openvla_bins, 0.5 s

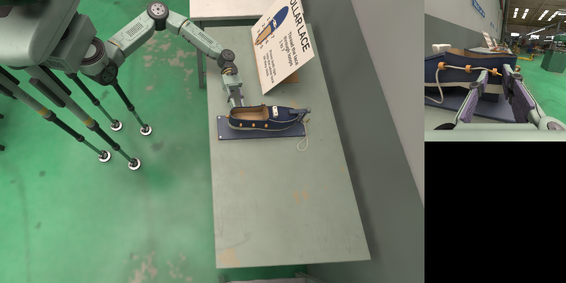R 109 -156 1039, 19 92 -34, -98 14 -16, 29. Base. Camera 1024, 0 -36 -93

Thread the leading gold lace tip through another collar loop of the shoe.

126 129 128 127 130 128 74 128 128 128
